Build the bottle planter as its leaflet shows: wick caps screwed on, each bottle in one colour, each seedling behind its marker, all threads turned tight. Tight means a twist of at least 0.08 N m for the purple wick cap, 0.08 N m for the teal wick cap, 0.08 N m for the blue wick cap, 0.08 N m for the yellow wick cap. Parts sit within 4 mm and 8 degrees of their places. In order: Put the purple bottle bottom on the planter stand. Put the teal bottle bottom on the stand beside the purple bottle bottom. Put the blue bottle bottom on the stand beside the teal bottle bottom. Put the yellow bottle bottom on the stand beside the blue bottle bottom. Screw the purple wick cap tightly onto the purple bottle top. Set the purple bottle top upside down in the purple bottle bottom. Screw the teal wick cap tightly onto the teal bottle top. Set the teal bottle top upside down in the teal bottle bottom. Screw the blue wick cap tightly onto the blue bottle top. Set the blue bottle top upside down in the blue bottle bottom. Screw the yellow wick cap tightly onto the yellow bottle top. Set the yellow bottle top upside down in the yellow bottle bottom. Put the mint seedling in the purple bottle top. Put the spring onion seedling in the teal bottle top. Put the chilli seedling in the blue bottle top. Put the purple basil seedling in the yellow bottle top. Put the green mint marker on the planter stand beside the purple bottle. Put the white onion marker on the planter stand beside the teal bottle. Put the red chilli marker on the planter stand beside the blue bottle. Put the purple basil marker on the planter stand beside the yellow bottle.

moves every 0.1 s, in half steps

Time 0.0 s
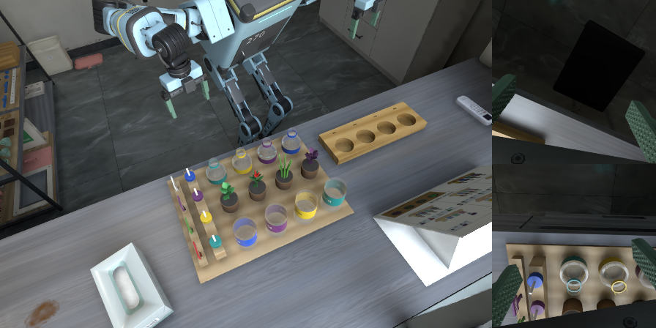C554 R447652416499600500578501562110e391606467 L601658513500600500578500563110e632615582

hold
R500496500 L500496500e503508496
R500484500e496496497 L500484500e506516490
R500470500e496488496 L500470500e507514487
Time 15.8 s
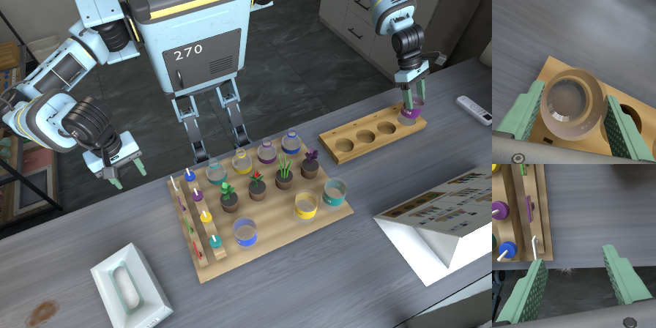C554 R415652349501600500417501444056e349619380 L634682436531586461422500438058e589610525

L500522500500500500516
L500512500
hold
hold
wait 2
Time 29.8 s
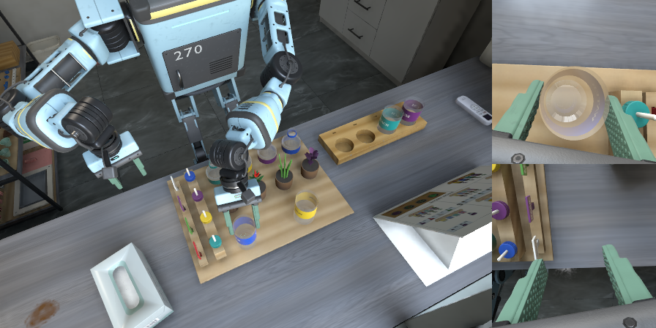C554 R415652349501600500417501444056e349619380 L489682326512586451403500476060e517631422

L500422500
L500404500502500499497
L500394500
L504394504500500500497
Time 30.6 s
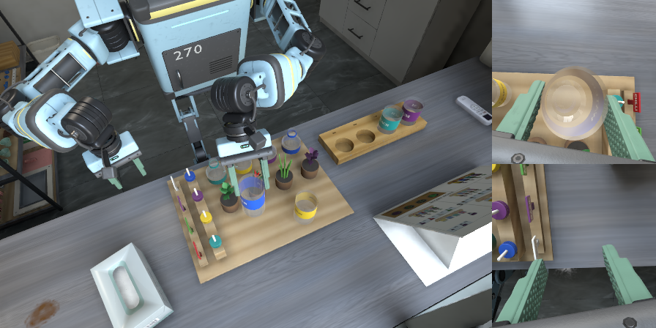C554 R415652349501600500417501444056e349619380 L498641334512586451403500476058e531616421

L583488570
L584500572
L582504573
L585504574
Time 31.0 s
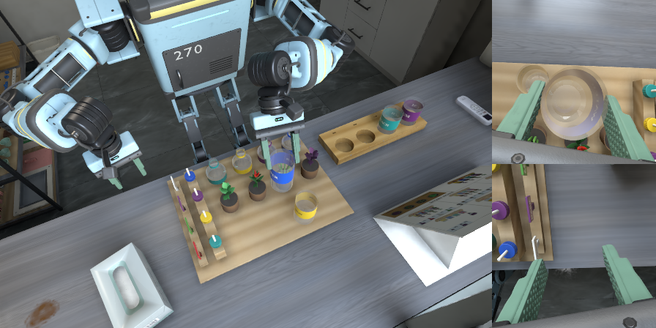C554 R415652349501600500417501444056e349619380 L514640348512586451403500476057e553621431

L585504574
L585504574
L585506574
L584504572
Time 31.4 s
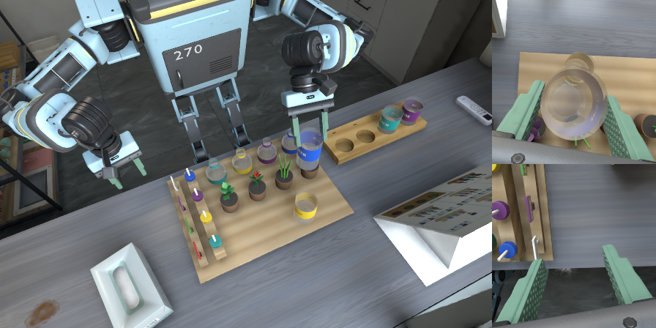C554 R415652349501600500417501444056e349619380 L535641366512586451403500476057e570624446

L584502572
L583502575
L585502574
L584502572
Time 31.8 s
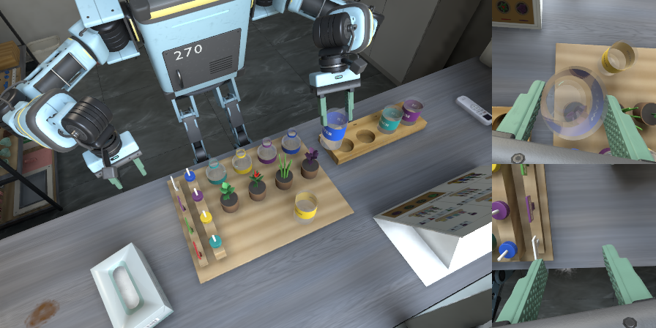C554 R415652350501600500417501444056e349619380 L554641383512586451403500476057e583625466

L584502572
L582502573
L582502573
L584500572
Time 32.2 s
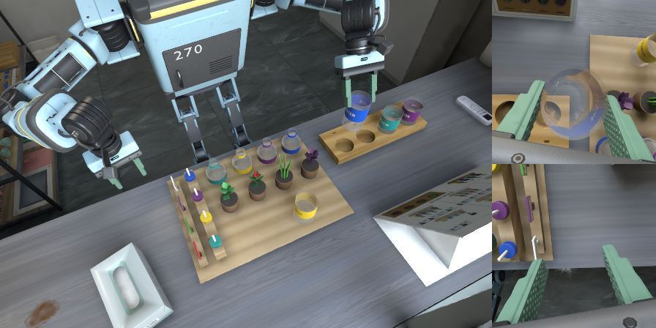C554 R415652349501600500417501444056e349619380 L572641399512587451403500476057e590622490

L584500572
L579508572
L576526567
L564550555
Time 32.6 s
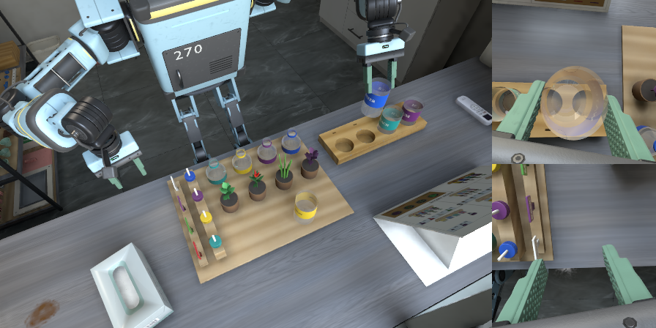C554 R415652350501600500417501444056e349619380 L587643412512587451403500477057e591614513

L542580535
L520598517
L508604507
L503590501
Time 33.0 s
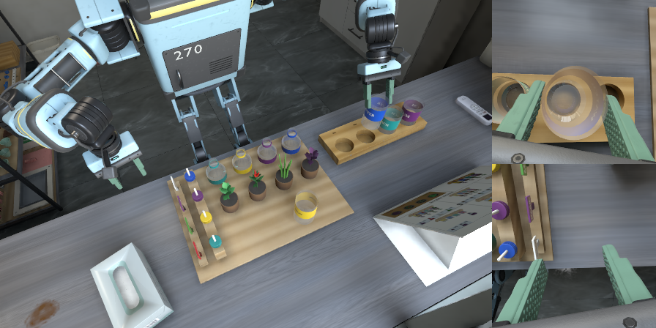C554 R415652349501600500417501444056e349619380 L593666418512587452403500477057e590612521

L500568500
L498542501
L498520501
hold
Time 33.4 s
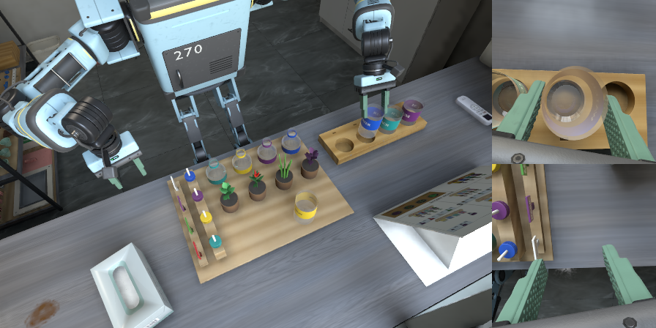C554 R415652350501600500417501444056e349619380 L593674418512587451403500477057e590615521

hold
L502510499
L504524498
L502530499
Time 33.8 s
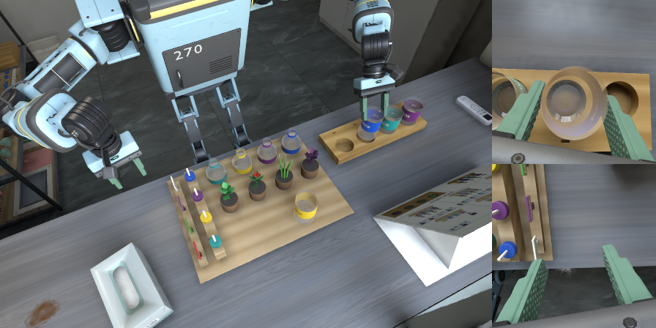C554 R415652349501600500417501444056e349619380 L594677418512587452403500477057e590616520

L502528499
L500528500
L500526500
L500526500
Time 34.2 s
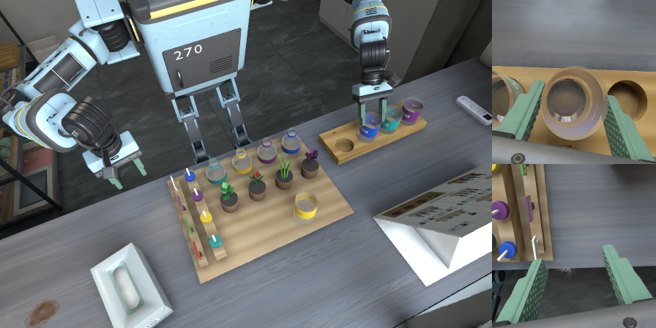C554 R415652350501600500417501444056e349619380 L594682417512587451403500477057e589619519

L501522502500500500517
L500512500
hold
hold
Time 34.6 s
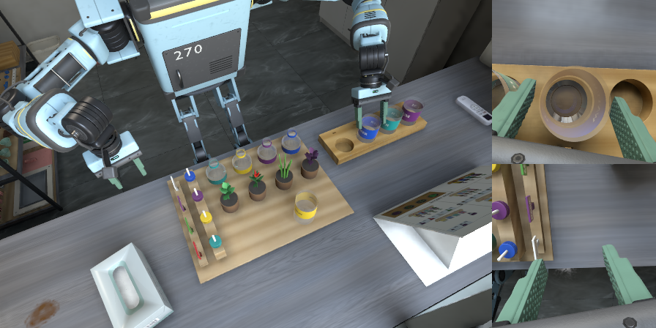C554 R415652349501600500417501444056e349619380 L594686418512587452403500477074e589620519

hold
hold
L500480500
L500456500
L496428496
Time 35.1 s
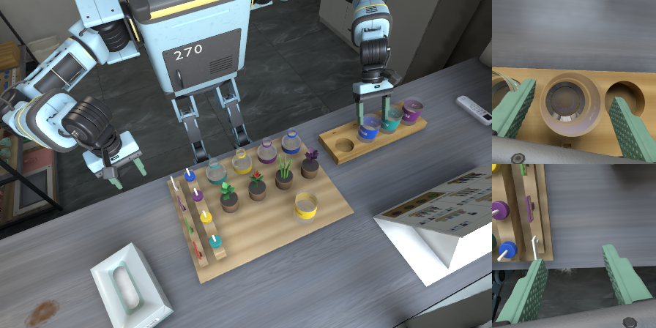C554 R415652349501600500417501444056e349619380 L594679417512587451403500477074e589618520

L490412489
L472416467
L450434442e508526440
L438464426
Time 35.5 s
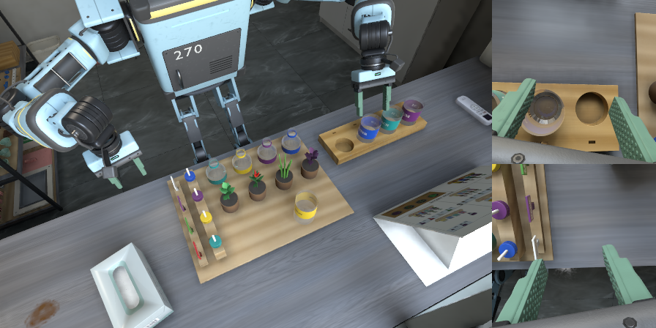C554 R415652350501600500417500444056e349619380 L586662408512586451403500477074e590619513

L433488417
L430500415
L431498416
L428498415
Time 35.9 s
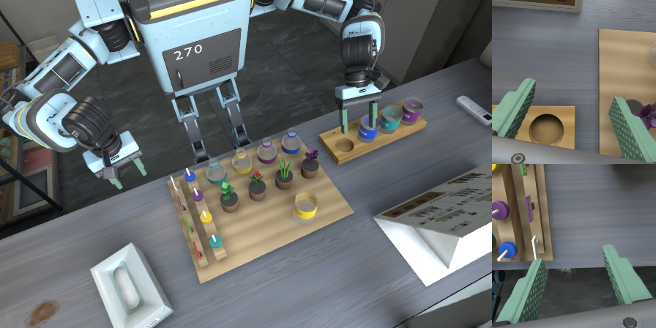C554 R415652350501600500417500444056e349619380 L570662389512587452403500477074e588629490

L429500417
L429500417
L428500415
L431500416
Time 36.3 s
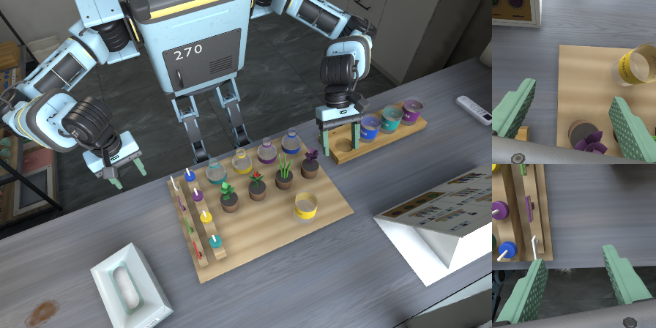C554 R415652349501600500417500444056e349619380 L556662373512587452403500477074e580634468

L429500417
L426500416
L432500418
L437512424
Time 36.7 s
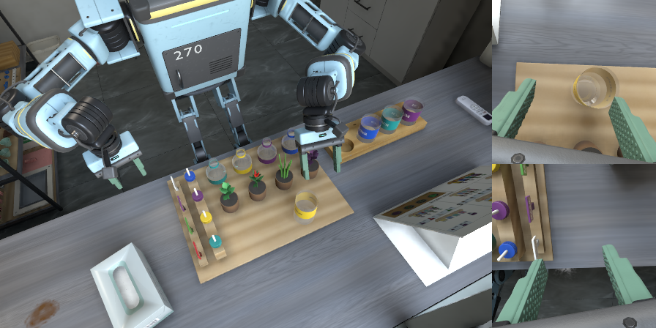C554 R415652349501600500417500444056e349619380 L539662352512587452403500477074e567634448

L444526434
L466534459
L487536484
L499524498
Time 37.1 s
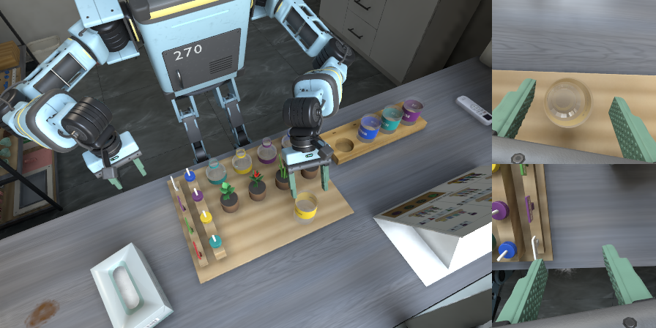C554 R415652349501600500417501444056e349619380 L533669345512587452403500476074e558635440

L500508500
hold
hold
L501518502
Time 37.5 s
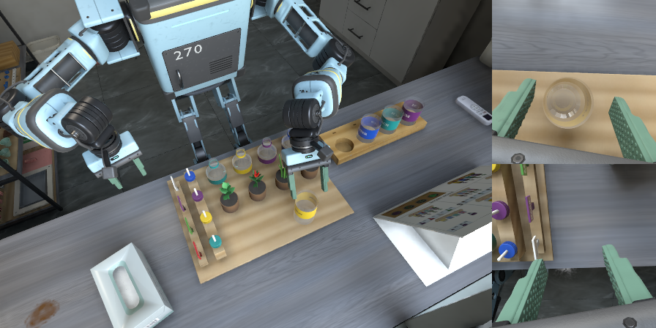C554 R415652349501600500417501444056e349619380 L533670345512586451403500477074e558636440

L501538502
L501550502
L498552501500500500497
L500546500
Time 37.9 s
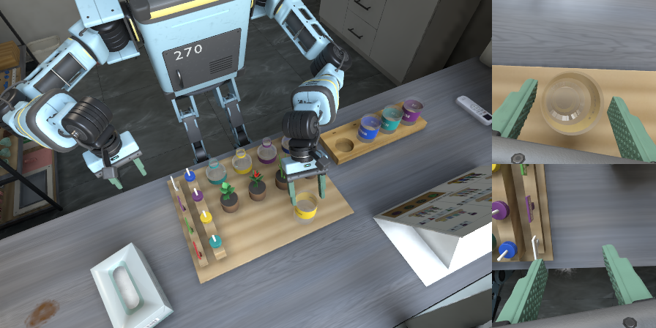C554 R415652349501600500417501444056e349619380 L533681345512587451403500477071e557640442

L500538500500500500497
L500520500
L500506500500500500497
L500500500
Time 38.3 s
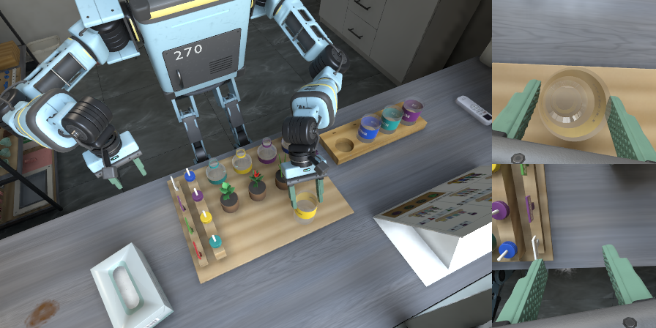C554 R415652349501600500417501444056e349619380 L533685345512587451403500477065e556642442

L500500500500500500497
hold
L500500500500500500497
hold
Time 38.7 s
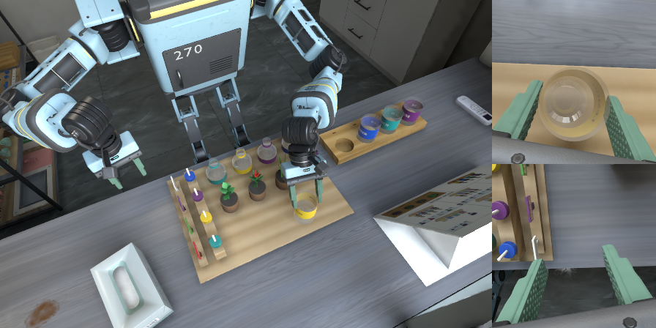C554 R415652349501600500417501444056e349619380 L533685345512587451403500477061e556642442

L500496500500500500497
L500480500
L500458500500500500497
L501430502
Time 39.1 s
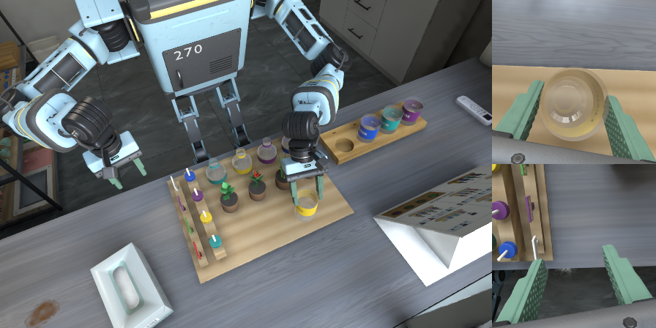C554 R415652349501600500417501444056e349619380 L533680345512587451403500477059e557640442

L500408500500500500497
L500394500
L502394504500500500497
L508394512
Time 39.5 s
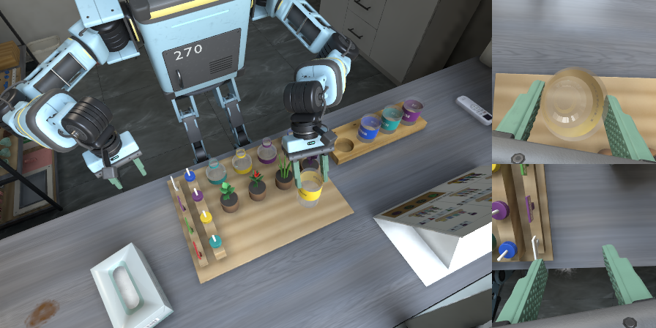C554 R415652349501600500417501444056e349619380 L533658345512586451403500476058e559631439

L516404528
L533428553502500499497
L549456574
L560480586
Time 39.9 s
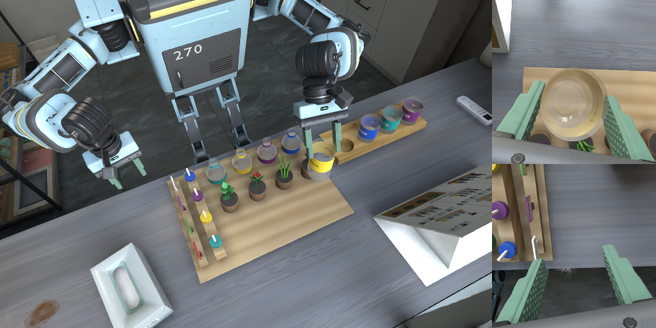C554 R415652349501600500417501444056e349619380 L540642356512586451403501477057e568625444

L560496591
L560502591501500502500
R503500501 L560502591
R516504505e510494493 L560504593
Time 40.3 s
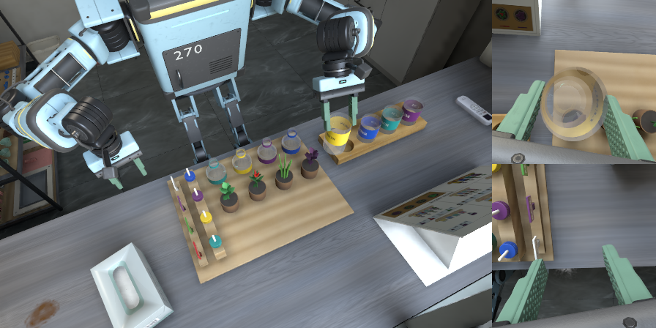C554 R416652350501600500417501444056e349619380 L553641376512586451403500476057e581626463

R537508511501498502500e523490484 L560504593
R562512516500486500500e544500476 L560504593
R582518521500472500500e561510469 L560508591
R591522525498456501500e570500466 L556526584
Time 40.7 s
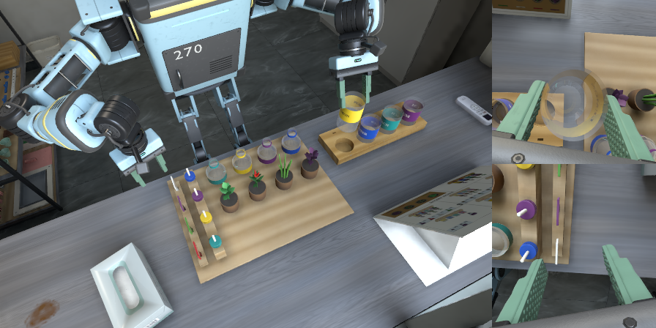C554 R431656353500600500427500432056e358619375 L567642399512586451403500476057e589624487

R596524525498446501500e576500468 L549548574
R593534524500452500500e575512475 L534572550
R581552522502464499500 L516594523
R555570515499480498500 L506604508
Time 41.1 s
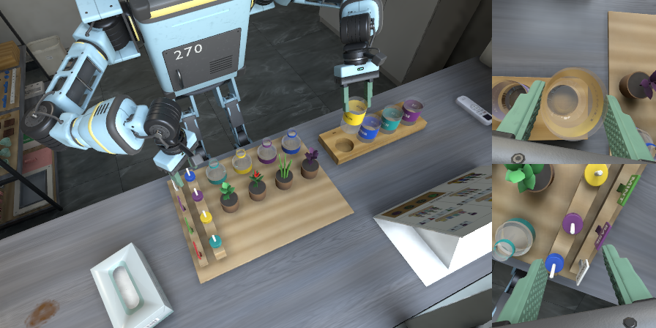C554 R450665358500600500453500412056e374621370 L574660408511587451403500477057e590623507

R530578507499494498500 L501598502
R511566504 L498572501
R503546501 L498548501
R500522500 L500522500
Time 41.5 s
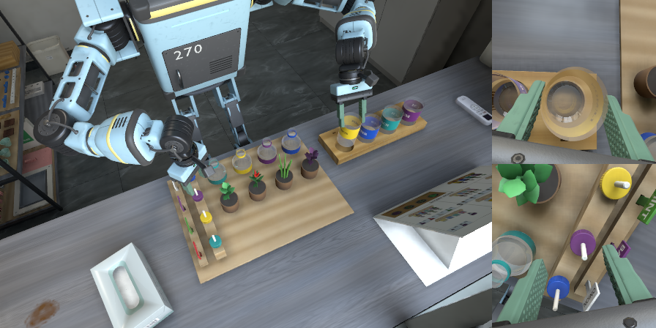C554 R452678359500600500454500411056e377628371 L574674408512587452403500477057e589627509

L500508500
hold
hold
R490504494500500500485 L500510500
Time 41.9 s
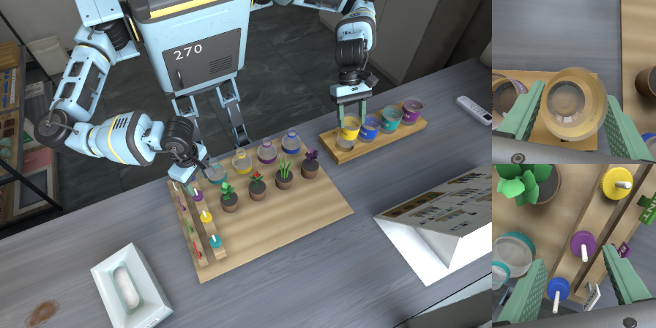C554 R452678359500600500454500411056e377628371 L574674408512587451403500477057e589627509

R481510489 L503522501
R485526492 L503526501
R494540496 L502526499
R500544500 L500526500
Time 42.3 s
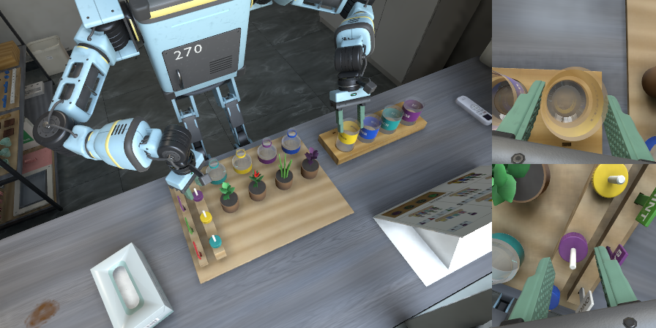C554 R449685357500600500453500411041e374630372 L574680408512587452403500477057e588629509

R500542500 L500526500
R500538500 L500524500
R500530500 L500522500500500500517
R501516502 L500512500
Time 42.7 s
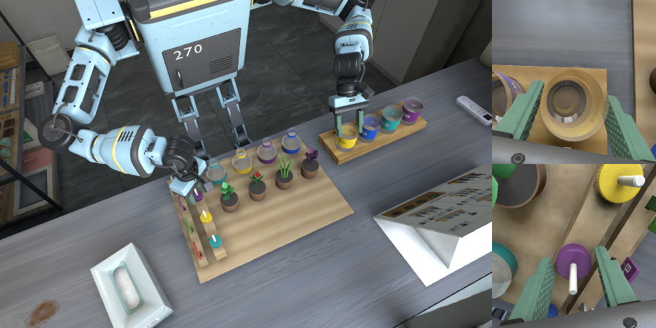C554 R449692357500600500454500411041e375634373 L574685408511587452403500477067e588631509

hold
hold
hold
hold
R500500500500500500496 L500484500
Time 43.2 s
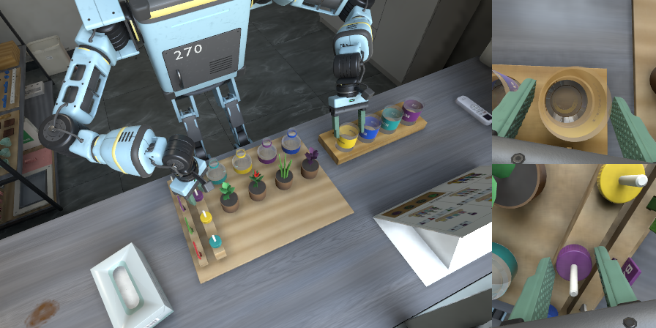C554 R449693358500600500454500411041e375634373 L574685409511587452403500477074e588631509

R500502500 L500466500
L500450500
R500502500500500500496 L500442500
L500448500
